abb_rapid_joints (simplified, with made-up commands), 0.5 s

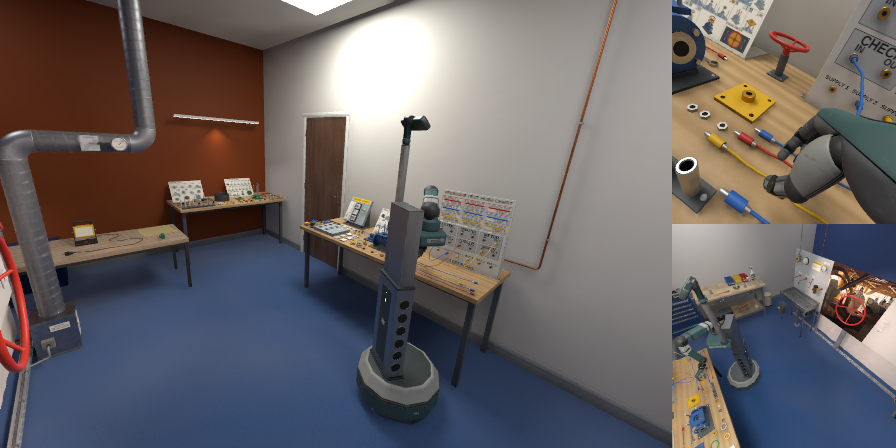R joints -59 73 118 -51 31, 262 394 855, -20 26 -94, 82 57 -2, 13, tips 15 27 124, 15 67 125, 6 44 74. Torso joints 855. Base. Camera -883 -1442 1711, 24 93 -28, 97 -23 5
MoveAbsJ [-58.9,72.6,117.9,-50.6,30.7], v10, fine, tool0;
g_MoveTo 13.3;
Set_thumb [15.1,26.9,124.2];
Set_index [15.0,66.9,125.0];
Set_middle [6.5,43.6,74.3];
Set_torso [854.8];
Set_base [0.0,0.0,0.0];

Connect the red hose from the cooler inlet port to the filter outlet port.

MoveAbsJ [-64.2,71.7,113.1,-48.1,40.5], v150, fine, tool0;
Set_thumb [15.7,26.1,124.2];
Set_index [14.9,66.5,124.9];
Set_middle [6.4,43.6,74.4];
